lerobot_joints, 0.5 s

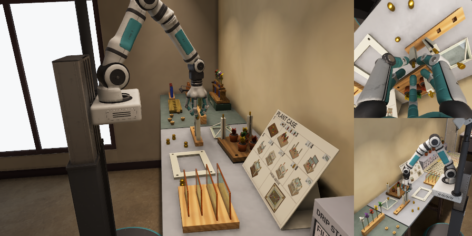R joints -22 23 122 0 34 27, 466 165 1003, 0 0 -100, 99 -10 0, 37, tips 0 -27 147, 25 -8 146, 16 22 146, -15 21 146, -25 -9 146. Torso joints 790. Base. Camera 158 -1187 1430, 14 94 -31, 99 -16 -5
{"j1.pos": -21.8, "j2.pos": 23.3, "j3.pos": 122.3, "j4.pos": 0.4, "j5.pos": 34.2, "j6.pos": 27.2, "grip.pos": 24, "thumb_x.pos": 0.0, "thumb_y.pos": -26.9, "thumb_z.pos": 146.7, "index_x.pos": 25.1, "index_y.pos": -8.4, "index_z.pos": 146.4, "middle_x.pos": 15.5, "middle_y.pos": 21.9, "middle_z.pos": 146.5, "ring_x.pos": -15.0, "ring_y.pos": 21.2, "ring_z.pos": 146.1, "little_x.pos": -25.3, "little_y.pos": -8.5, "little_z.pos": 146.4, "t1.pos": 790.4, "forward.pos": 0.0, "left.pos": 0.0, "turn_left.pos": 0.0}

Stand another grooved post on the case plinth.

{"j1.pos": -22.0, "j2.pos": 29.7, "j3.pos": 121.7, "j4.pos": 0.4, "j5.pos": 28.6, "j6.pos": 27.3, "grip.pos": 21, "thumb_x.pos": 0.0, "thumb_y.pos": -22.9, "thumb_z.pos": 146.7, "index_x.pos": 22.1, "index_y.pos": -7.4, "index_z.pos": 146.4, "middle_x.pos": 13.5, "middle_y.pos": 18.9, "middle_z.pos": 146.5, "ring_x.pos": -14.0, "ring_y.pos": 19.2, "ring_z.pos": 146.1, "little_x.pos": -22.3, "little_y.pos": -7.5, "little_z.pos": 146.4, "t1.pos": 790.5, "forward.pos": 0.0, "left.pos": 0.0, "turn_left.pos": 0.0}
